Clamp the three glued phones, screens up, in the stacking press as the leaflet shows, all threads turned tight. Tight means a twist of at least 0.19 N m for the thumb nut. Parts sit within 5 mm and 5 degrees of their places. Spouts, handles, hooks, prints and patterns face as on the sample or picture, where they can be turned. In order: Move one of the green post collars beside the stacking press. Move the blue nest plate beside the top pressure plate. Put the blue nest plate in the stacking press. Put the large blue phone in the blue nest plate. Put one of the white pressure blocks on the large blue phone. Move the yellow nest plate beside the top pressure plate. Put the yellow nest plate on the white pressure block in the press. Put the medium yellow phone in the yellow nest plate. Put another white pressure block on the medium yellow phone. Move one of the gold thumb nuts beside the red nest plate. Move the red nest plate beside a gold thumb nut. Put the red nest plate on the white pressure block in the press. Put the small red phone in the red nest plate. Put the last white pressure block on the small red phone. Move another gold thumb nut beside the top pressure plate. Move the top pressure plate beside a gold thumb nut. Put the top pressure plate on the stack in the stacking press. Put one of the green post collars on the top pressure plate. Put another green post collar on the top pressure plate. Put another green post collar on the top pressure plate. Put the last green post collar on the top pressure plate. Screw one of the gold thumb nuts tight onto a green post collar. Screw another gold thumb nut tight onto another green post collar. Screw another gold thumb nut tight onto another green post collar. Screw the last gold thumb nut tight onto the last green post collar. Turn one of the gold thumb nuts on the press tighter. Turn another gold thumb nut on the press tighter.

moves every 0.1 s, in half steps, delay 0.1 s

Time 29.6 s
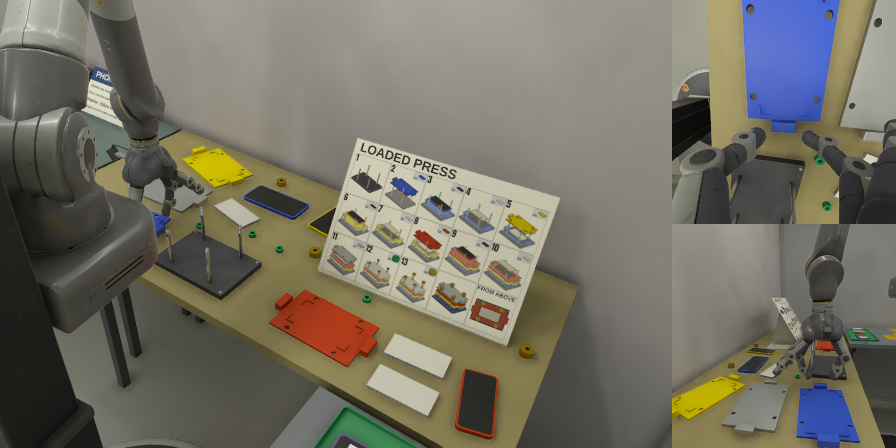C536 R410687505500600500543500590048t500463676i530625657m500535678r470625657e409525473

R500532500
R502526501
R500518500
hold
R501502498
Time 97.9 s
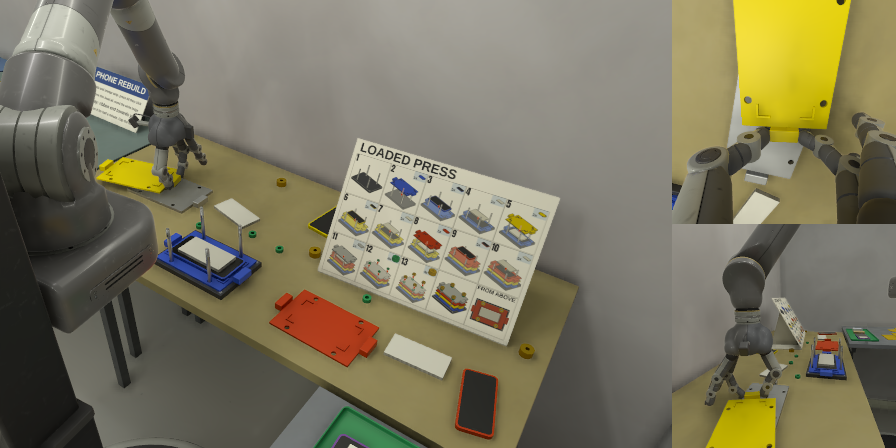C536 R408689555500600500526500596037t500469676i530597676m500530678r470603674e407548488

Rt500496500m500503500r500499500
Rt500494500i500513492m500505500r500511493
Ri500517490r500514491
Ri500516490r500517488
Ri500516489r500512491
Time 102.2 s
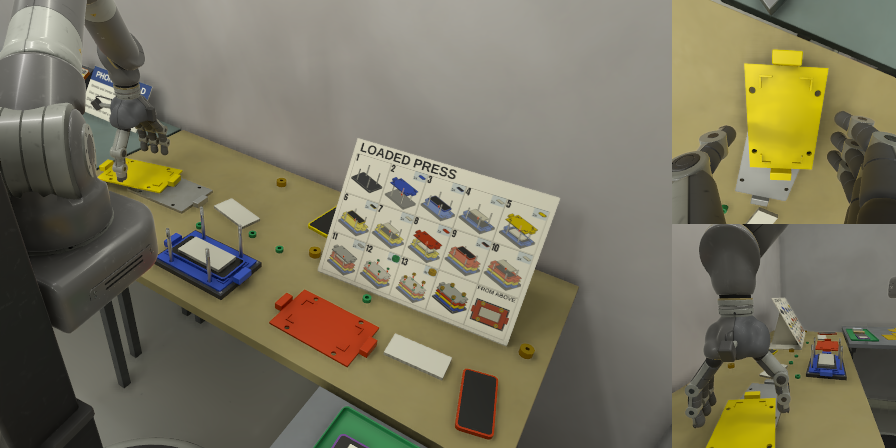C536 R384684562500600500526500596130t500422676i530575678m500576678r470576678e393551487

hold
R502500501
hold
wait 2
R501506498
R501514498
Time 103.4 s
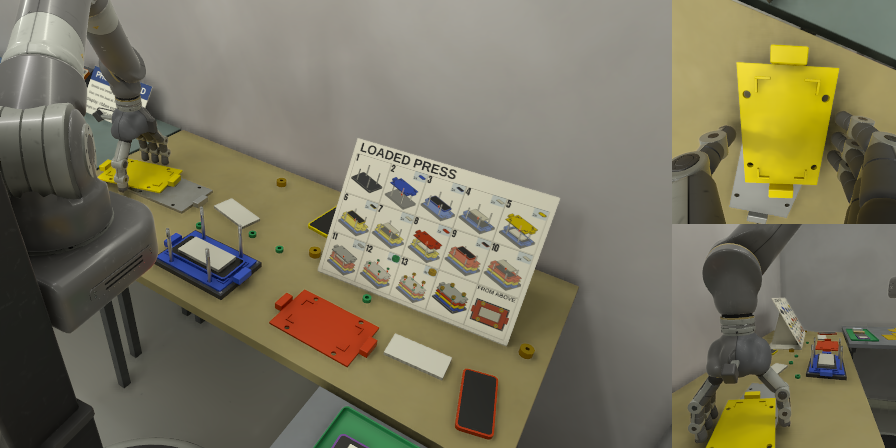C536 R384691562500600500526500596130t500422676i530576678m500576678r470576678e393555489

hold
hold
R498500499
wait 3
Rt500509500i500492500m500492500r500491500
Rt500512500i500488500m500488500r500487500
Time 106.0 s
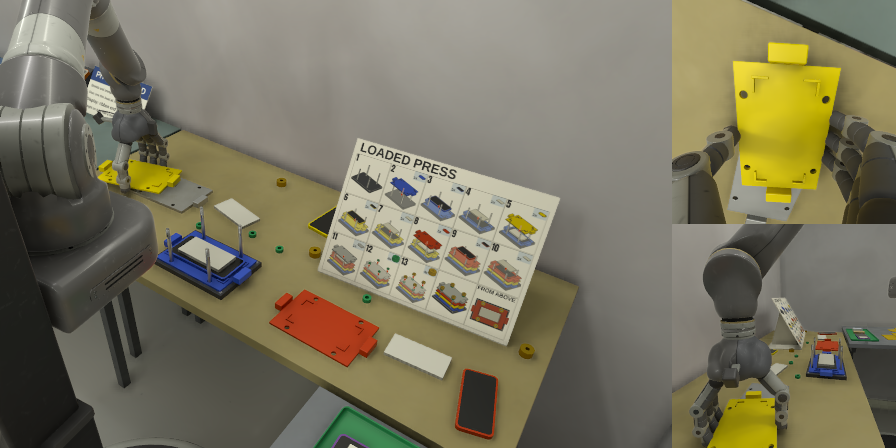C536 R384691562500600500526500597113t500429677i530566678m500565678r470565678e394554489

R522452476500504500500e502448477
R537450457500506500500
R550456442500508500500
R556462434500508500500
R558468433498508499500
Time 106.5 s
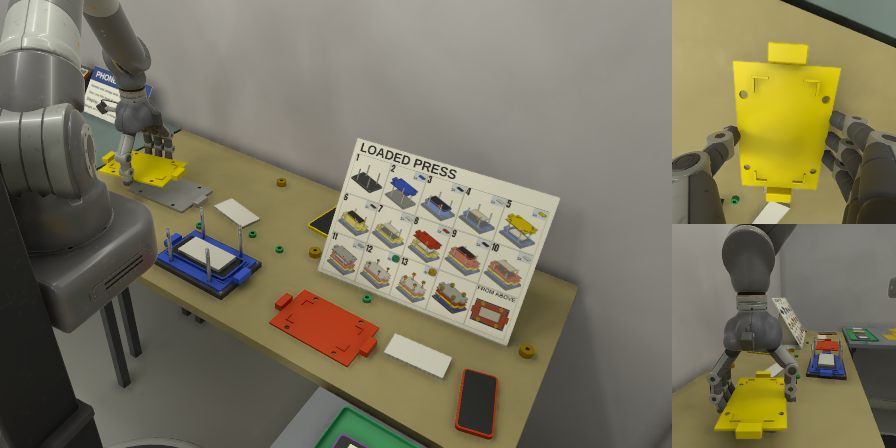C536 R393679551500600501531499595113t500429677i530566678m500565678r470565678e398537481

R557470432498508499500
R557470432497508500500
R560470432497508500500
R560472432498508499500
R557472432498508499500
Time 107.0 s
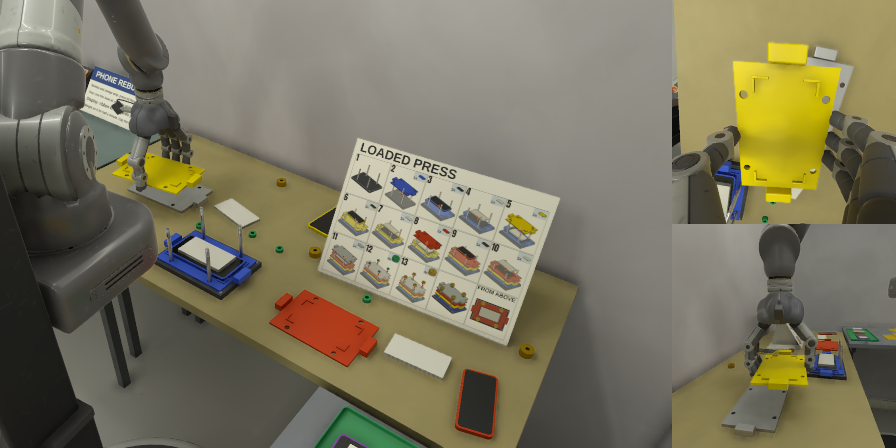C536 R409671532500600501538500593113t500429677i530566678m500565678r470565678e406522471

R558474433498508499500
R561476433498508499500
R561478433499508502500
R560478432499508502500
R561478433498508499500
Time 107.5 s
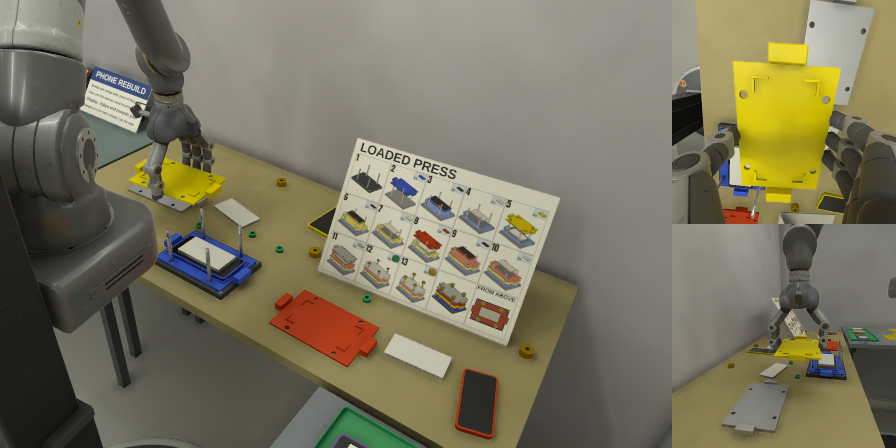C536 R426665514500600501545499589113t500429677i530565678m500565678r470565678e415512459

R561480433498506499500
R561482433498506499500
R561484433498506499500
R559488436497506500500
R548502448499506502500
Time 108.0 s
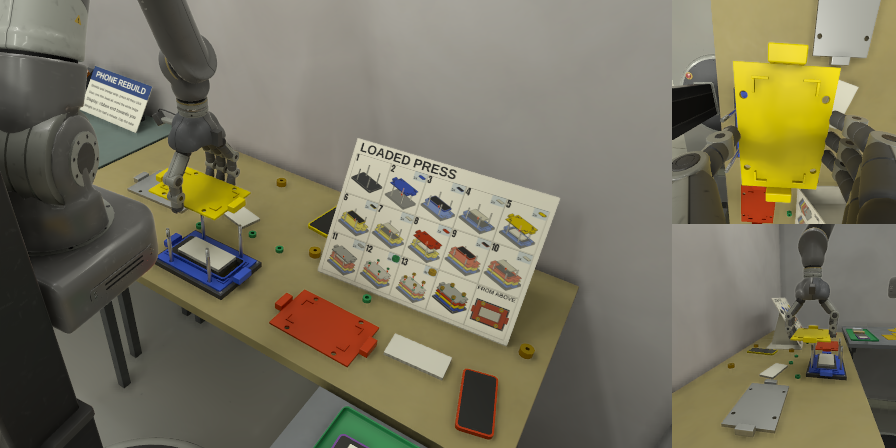C536 R442660495500600500550500587113t500429677i530565678m500565678r470565678e424505448

R536516462500504500500
R520522478498502499500
R506518492
R500510500
R502504501
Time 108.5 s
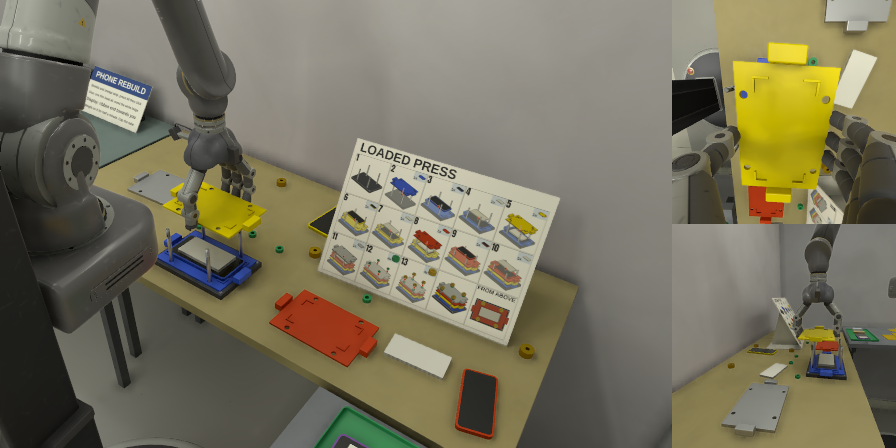C536 R449664488500600500552500585113t500429677i530565678m500565678r470565678e428506450

hold
hold
hold
R494500491
R490502483
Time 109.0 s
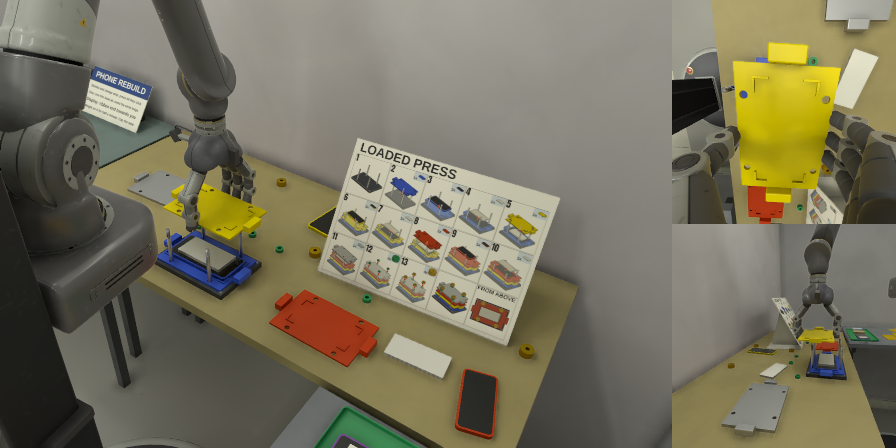C536 R449665488500600500552500585113t500429677i530565678m500565678r470565678e428507450

R483504471
R480508466497500500500
R482516473
R490522483
R496520492
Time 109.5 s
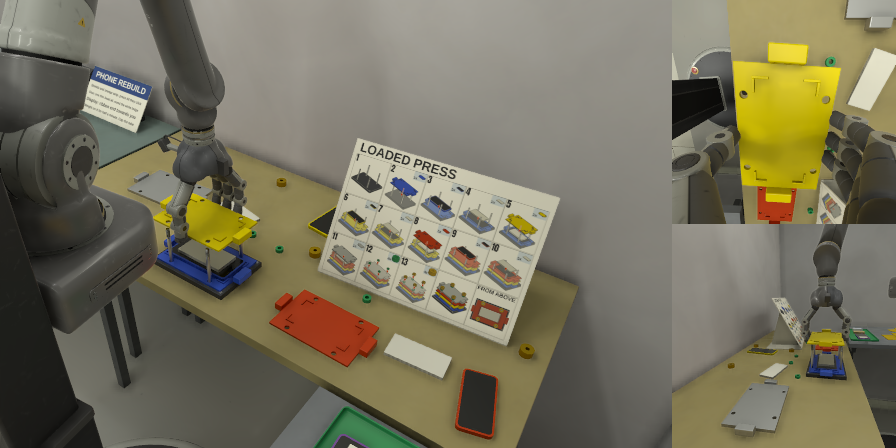C536 R445668480500600499552501585113t500429677i530565678m500565678r470565678e428507451

R500514497
R500510500
R500508500
R500504500
hold
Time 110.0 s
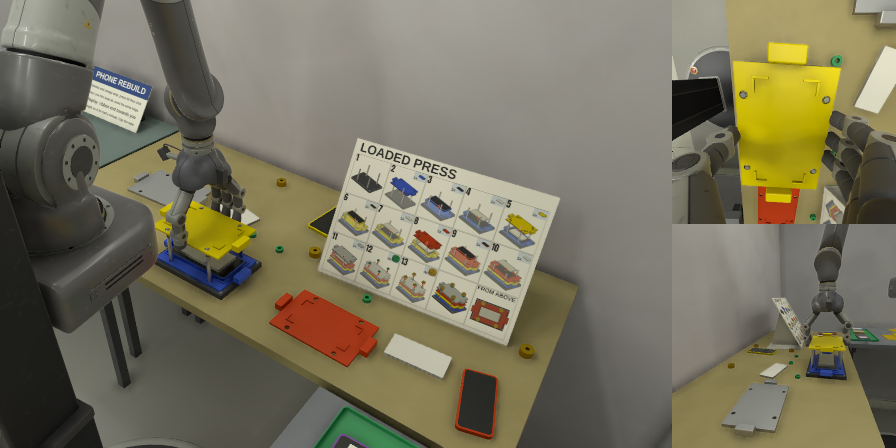C536 R444672480500600499552501585113t500429677i530565678m500565678r470565678e429509453

hold
hold
R500506500
R500512500
R500512500
R502512501
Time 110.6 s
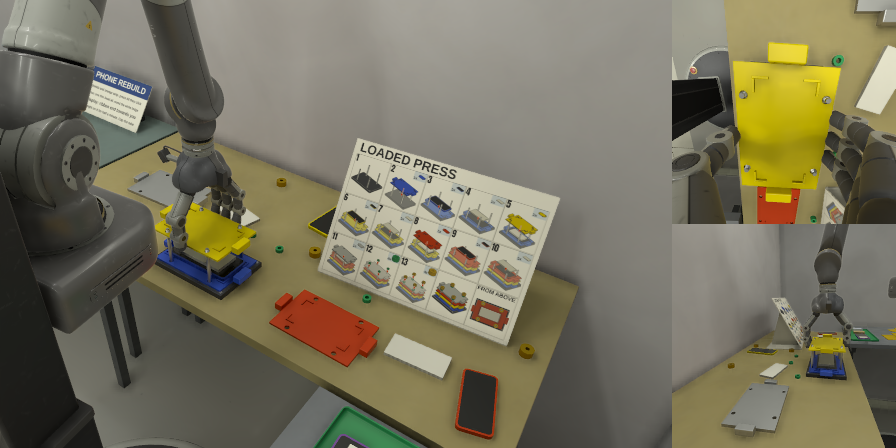C536 R444673480500600499552501585113t500429677i530565678m500565678r470565678e430510455

R500510500
R500510500
R500508500
R501506498
hold
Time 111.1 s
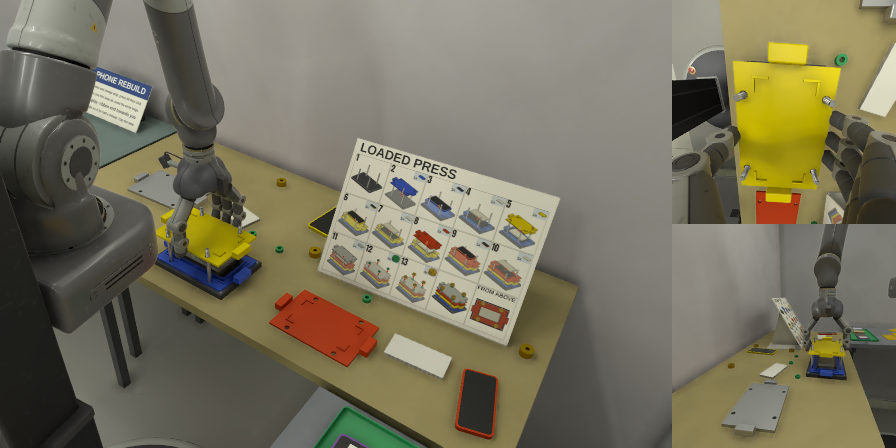C536 R444676480500600499552501585113t500429677i530565678m500565678r470565678e431512457

R500498500
hold
hold
R500506500
R500516500
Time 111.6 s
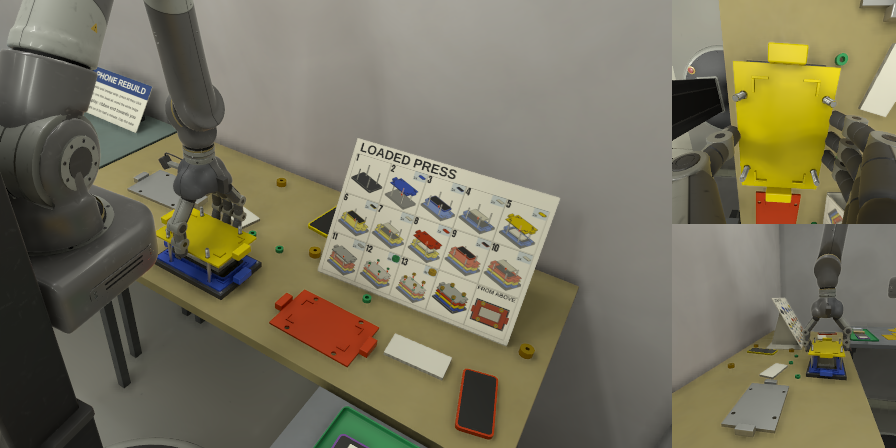C536 R444676480500600499552501585113t500429677i530565678m500565678r470565678e431512457

R500524500
R500530500
R501530498
R501530498
R500522500
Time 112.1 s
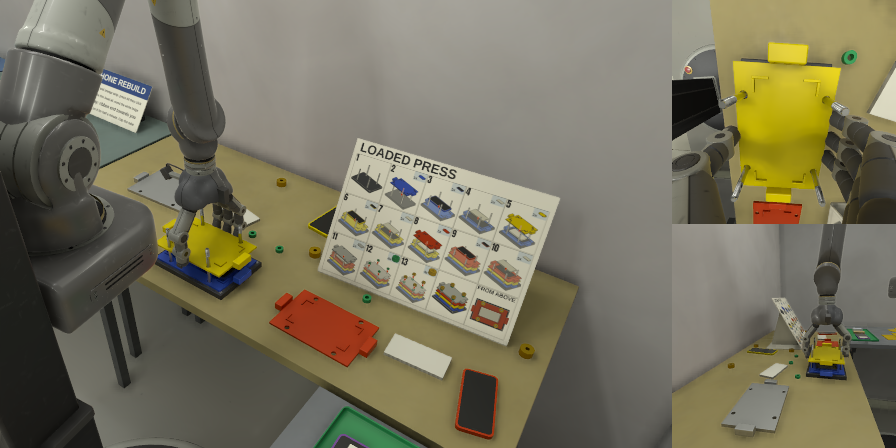C536 R445683480500600498552501585113t500429677i530565678m500565678r470565678e435518463

R500512500
R500504500
R500500500
R500500500500498500500
hold
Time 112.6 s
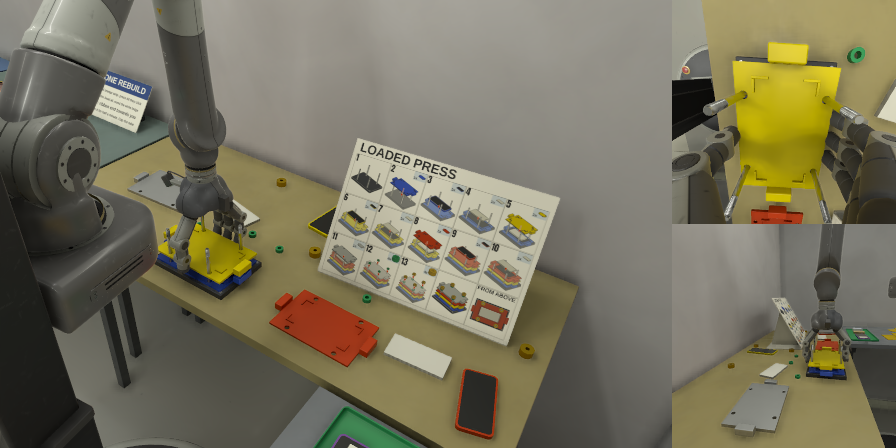C536 R444687480500600499552501585113t500429677i530565678m500565678r470565678e437521466

R500500500500500500500t500525501i500486501m500487501r500486501
Rt500509501i500495501m500495501r500495501
Rt500499500i500501500m500501500r500501500
Rt500498500i500502500m500502500r500502500
Rt500497500i500503500m500503500r500503500
Rt500497500i500504500m500504500r500504500
Rt500495500i500507500m500507500r500507500
Rt500497500
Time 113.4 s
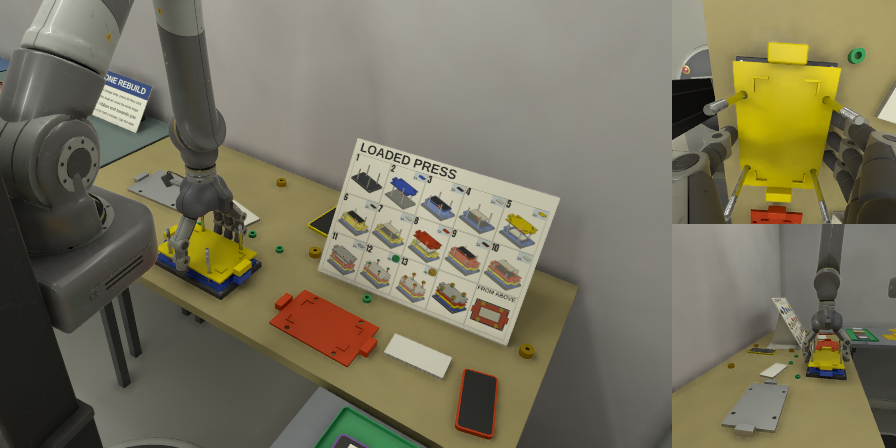C536 R444687480500600499552501586122t500424676i530570678m500570678r470569678e437521466

Rt500499500i500503500
hold
Rt500501500
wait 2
R500490500
R500476500
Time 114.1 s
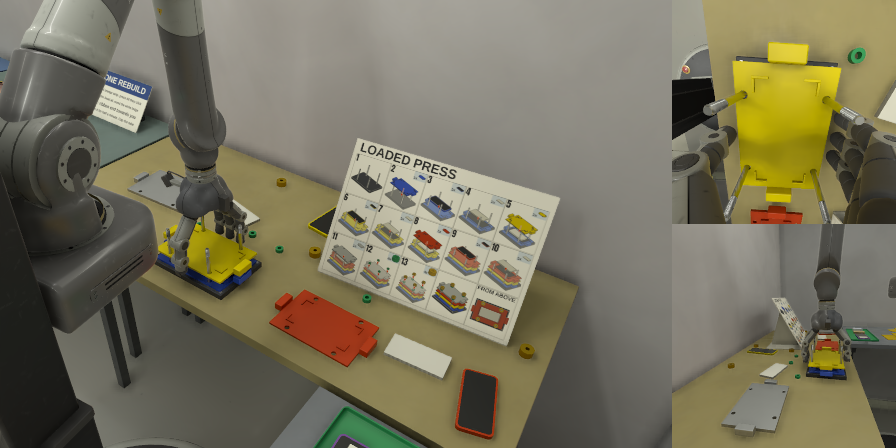C536 R445686480500600499552501586128t500423676i530574678m500574678r470574678e436520465

R500458500
R502444501
R503446502
R508458506
R518474513
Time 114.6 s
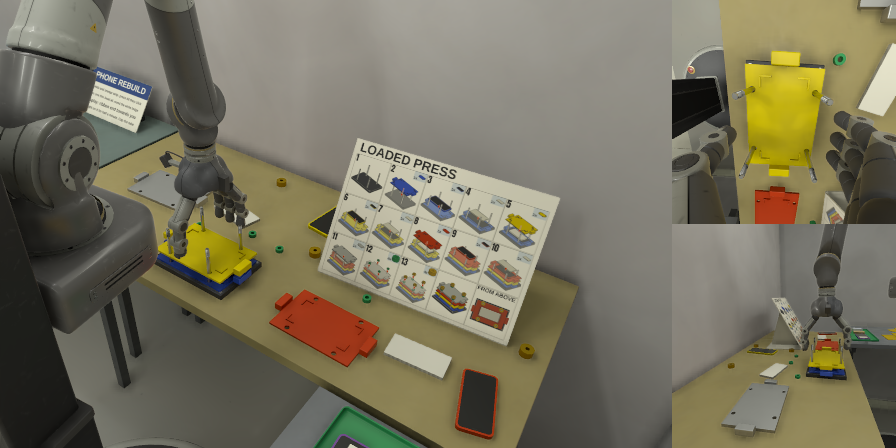C536 R445674481500600499552501586128t500423676i530574678m500574678r470574678e431510455

R528484519
R538486526
R543486532
R533494526
R522504518
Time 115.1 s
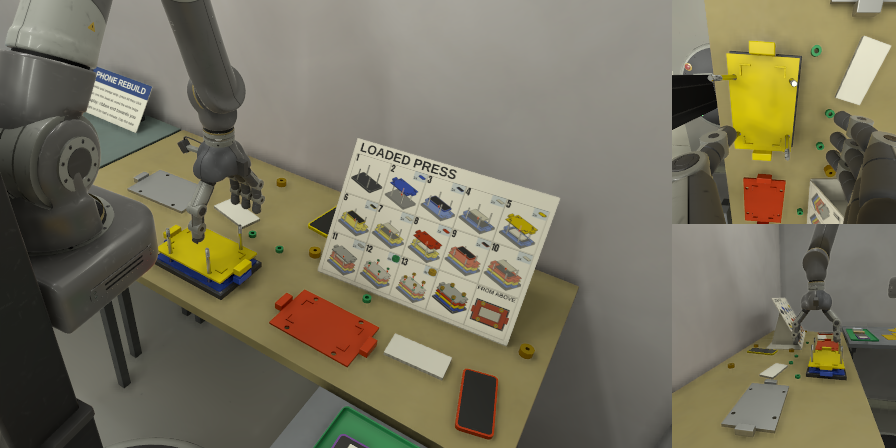C536 R455670488499600498552502586128t500423676i530574678m500574678r470574678e433511455

R512524511
R507540505
R502538501
R500526500
R501512498
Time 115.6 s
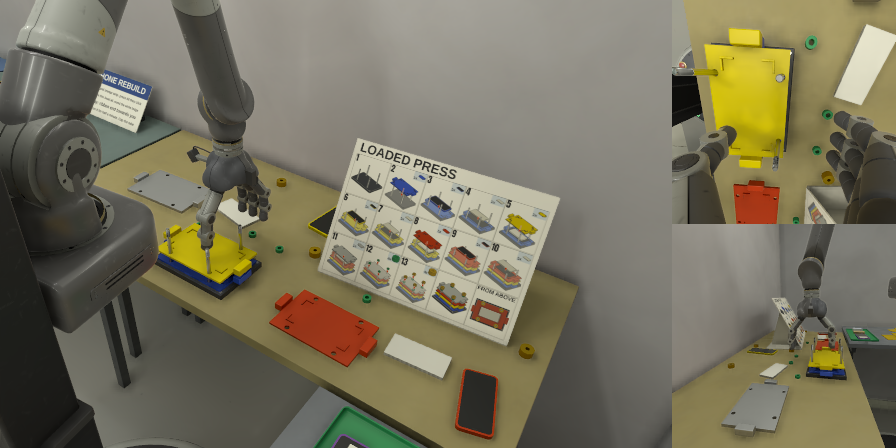C536 R456678489499600498552502586128t500423676i530574678m500574678r470574678e437516461

hold
R500500500
hold
Rr500501500
Rt500498500i500503500m500503500r500509499
Rt500492501i500508501m500508501r500520496
Rt500489501i500512501m500511501r500536488
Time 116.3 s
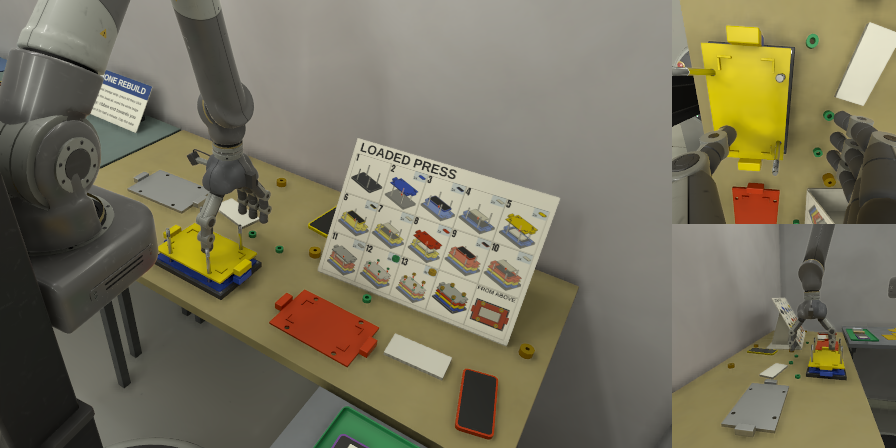C536 R456678489500600499552501586131t500422676i530576678m500576678r470579678e438517461

Rt500490501i500511500m500512500r500535485
Ri500508499m500508499r500525486
Rt500495499r500513491
Rr500509493
hold
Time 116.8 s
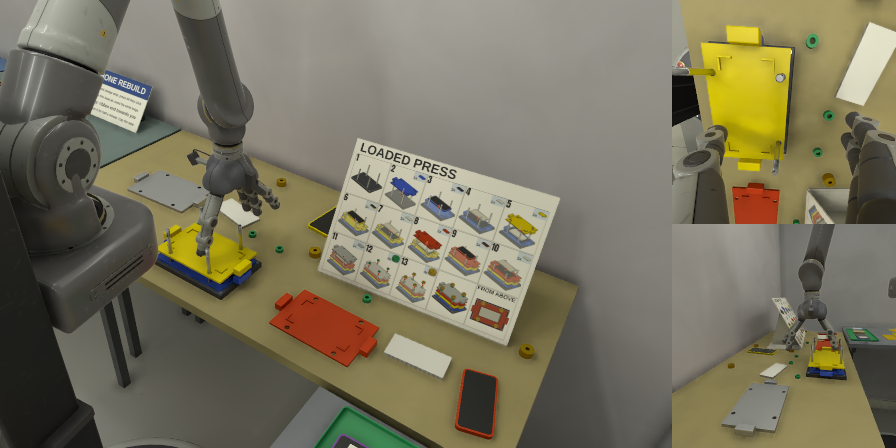C536 R456678489500600499552501586152t500409677i530591678m500590678r470621660e438517461

R500498500i500499500m500499500
R500486500t500504501i500496501m500496501r500499501
R502470501500502500500t500501500i500499500m500499500r500499500
R505446503500508500500t500505502i500496501m500496501r500499501
R510432507500516500500t500499499i500501499m500501499r500502498
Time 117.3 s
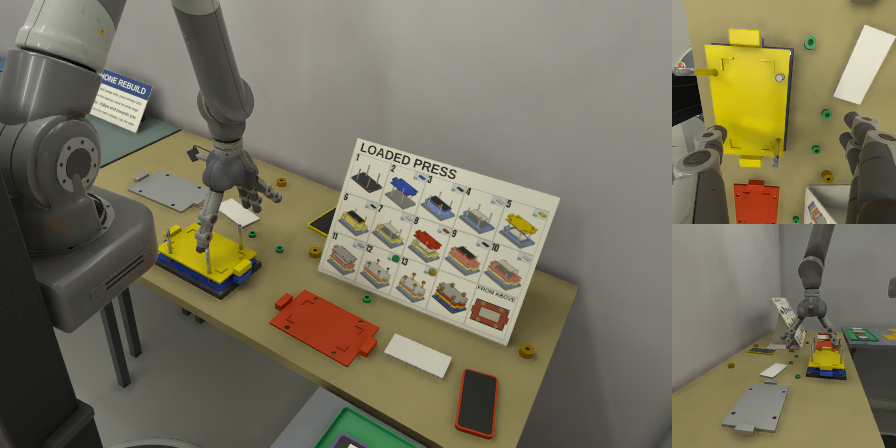C536 R457674489500600499553501585152t500410677i530588679m500588679r470622659e435512456

R517440514500532500500
R526460523500548500500i500502499m500502499r500503497
R537488531498564499500m500501500
R544508535498576499500
R545518536500580500500r500503497
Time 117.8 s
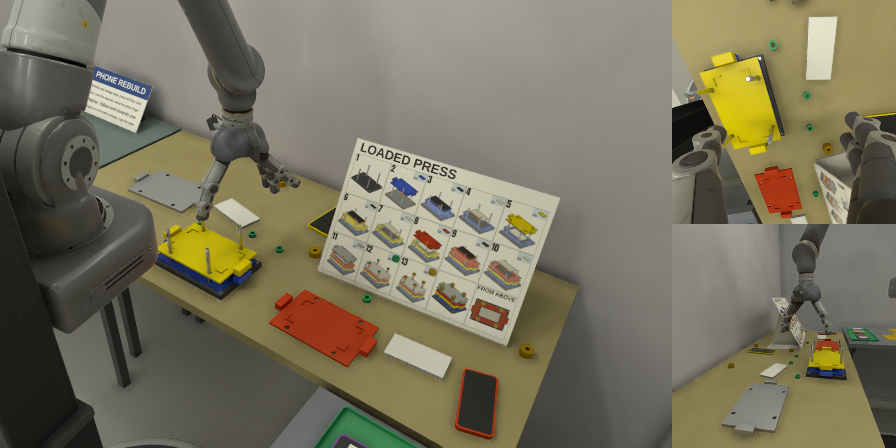C536 R464663495500600499584501554152t500409676i530589678m500589678r470622659e430511456

R547520538500582500500
R547518538500582497500
R547518538500582497500
R547518538501582498500e490546549
R551518535501582498500
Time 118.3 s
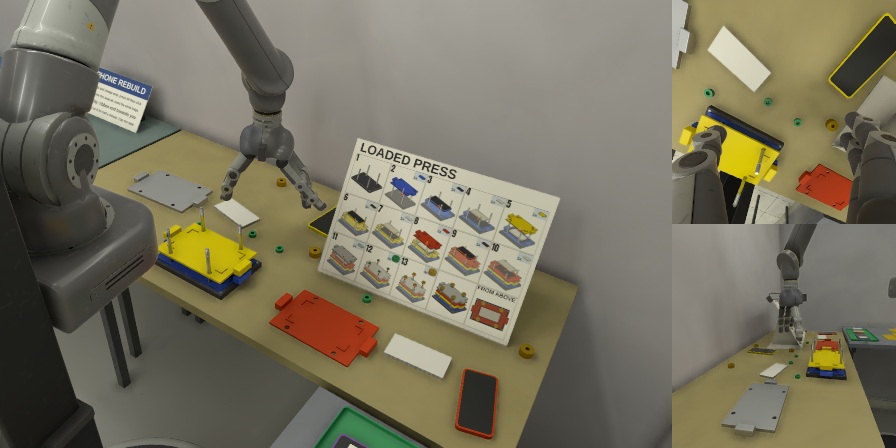C536 R477668505499600498597501478152t500409676i530589678m500589678r470622659e429523470

R550518537501582498500
R548518536500584497500
R548516536500582497500
R550516537501582498500
R550518537501582498500
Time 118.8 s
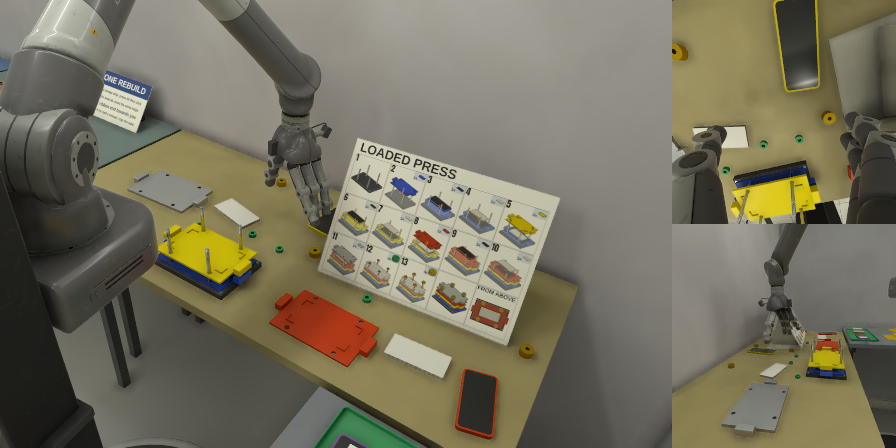C536 R490673516499600498552499414152t500409676i530589678m500589678r470622659e428538482

R551518535500582497500
R551516535500582497500
R551516535501582498500
R550518533501578498500
R544520531501570498500
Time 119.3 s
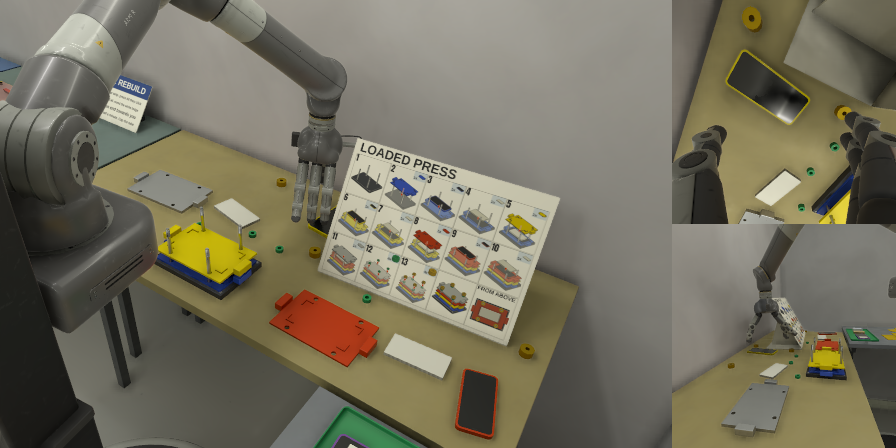C536 R504678525498600498475498403152t500409676i530589678m500589678r470622659e431557491

R534524524501556498500
R526530518501542498500
R518530510501524498500
R507524505501510498500
R502514501r500504496
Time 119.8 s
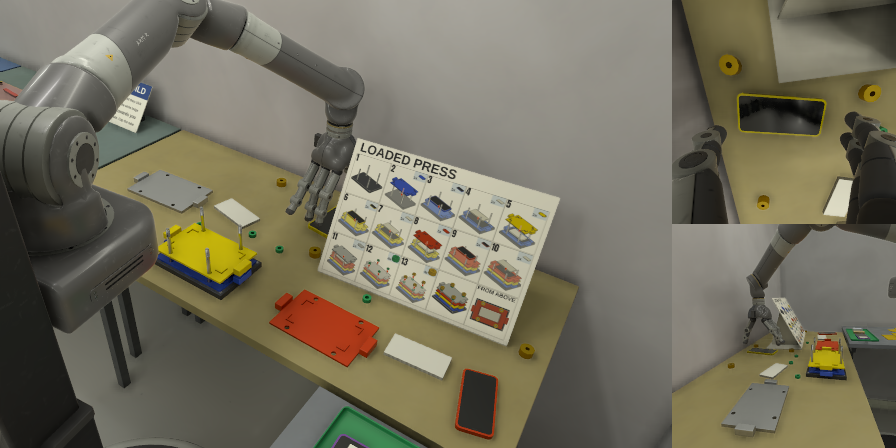C536 R512685531498600498438498422152t500410676i530589678m500589678r470622659e435569493

R500506500
hold
hold
hold
R500510500
